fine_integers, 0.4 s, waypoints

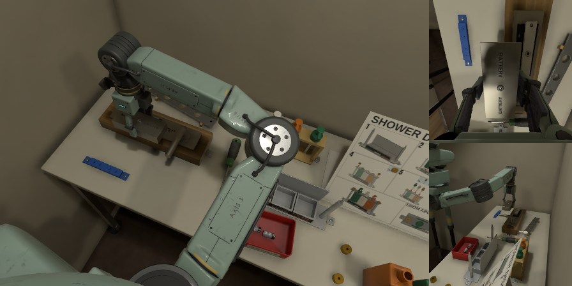R 549 349 139, -1 -1 -100, 98 18 -1, 57. Base. Camera 253 -38 797, 47 23 -85, 54 -84 7
54902,34873,13931,-20045,-24138,215,5720,0,0,0

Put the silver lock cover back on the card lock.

60126,40796,10977,-20080,-24164,-35,4788,-5,1,0
